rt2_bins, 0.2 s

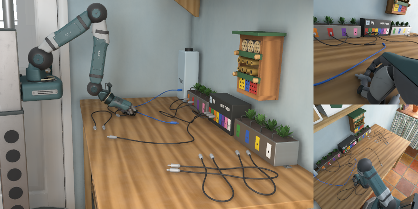R 478 -105 -4, 52 30 -80, 56 -83 5, 1, tips 19 35 105, 19 58 107, 6 45 63. Base. Camera -167 -1844 479, 40 89 -22, 91 -41 2

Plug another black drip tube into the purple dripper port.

0 129 128 129 144 99 111 254 128 128 128 128 129 128 128 128 128 128 128 128
